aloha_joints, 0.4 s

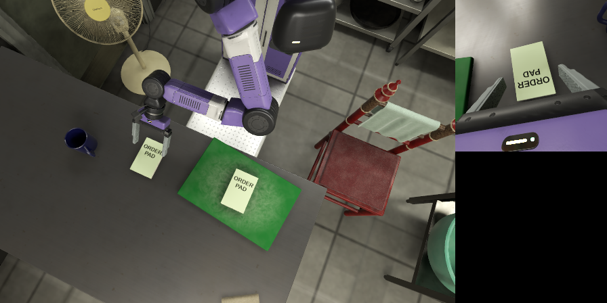R joints -61 45 134 131 8 -92 97, 661 -134 927, 62 0 -78, 0 -100 0, 110. Torso joints 601. Camera 785 236 1928, -22 -9 -97, -41 91 1
[-1.060, 0.778, 2.339, 2.287, 0.142, -1.608, 1.685, 1.00, 0.601]

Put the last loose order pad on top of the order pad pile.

[-1.054, 0.784, 2.322, 2.263, 0.135, -1.579, 1.685, 1.00, 0.601]
